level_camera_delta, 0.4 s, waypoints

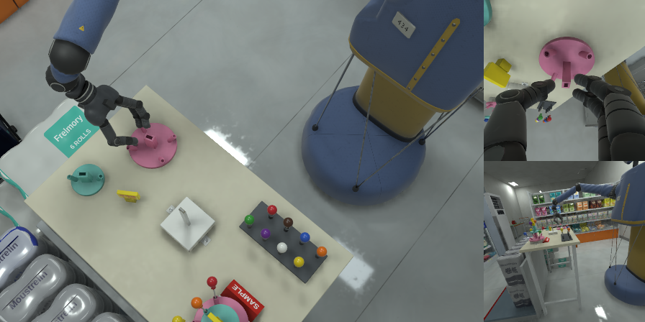R -286 1316 553, 55 81 -21, 37 -1 93, 33, tips 0 -28 176, 15 27 178, -15 27 178. Base. Camera 2260, 1 94 33, 100 -1 0

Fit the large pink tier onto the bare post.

R520528492500500500501t500500500i500500500m500500500 B500500500
